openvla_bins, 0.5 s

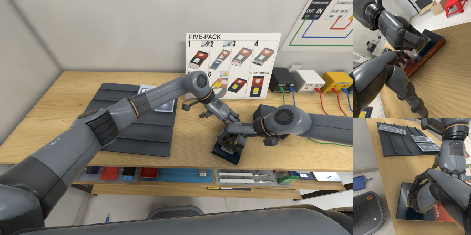R 194 115 541, -17 81 55, -67 -51 54, 0, tips 16 44 108, 25 55 110, 6 45 63, -14 43 56. L 176 23 623, 15 50 86, -85 -38 37, 96, tips 17 28 115, 31 -122 113, 6 -122 115, -20 -122 112. Base. Head -4 53. Camera 534, 0 -61 -80

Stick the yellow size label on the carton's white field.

128 128 128 128 128 128 0 129 128 128 128 128 128 128 128 128 128 128 128 128 128 128 128 128 128 255 128 128 128 128 131 129 128 130 128 128 128 128 128 128 128 128 128
